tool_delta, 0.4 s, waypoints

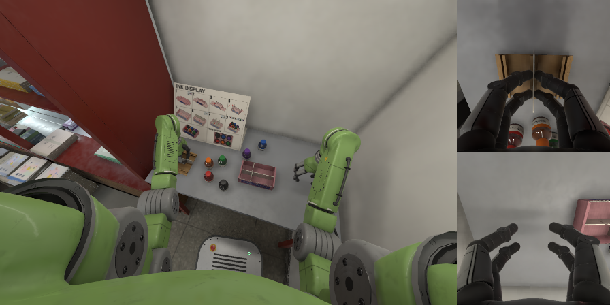R 338 616 288, 0 100 0, -97 0 26, 48, tips 18 -32 147, 18 32 147, -18 32 146, -18 -32 147. L -242 687 431, 0 100 0, 31 0 95, 0, tips 19 7 148, 18 -8 148, -18 -8 147, -18 8 147. Base. Camera 726, 0 82 57, 100 0 0

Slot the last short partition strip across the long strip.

R501500501500500500499i500500500m500501501r500500500 L500500475500501498500t500487493i500519490m500517491r500485492 B500500500
